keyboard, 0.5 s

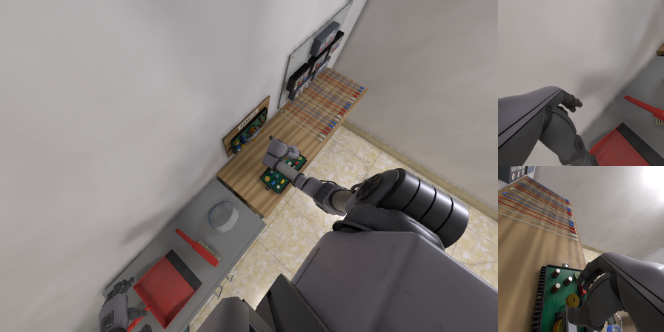R 224 886 407, 0 100 0, 96 0 29, 40, tips 15 19 124, 23 75 125, 5 74 126, -11 40 66, -27 37 59. L -386 691 -212, -9 100 -1, 63 5 -78, 96, tips 15 12 123, 26 -105 124, 5 -106 125, -16 -106 122, -40 -102 103. Base. Camera 1806, 0 93 36, 100 0 0

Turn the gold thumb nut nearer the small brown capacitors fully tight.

R> d25 r35 s16 q43 x1
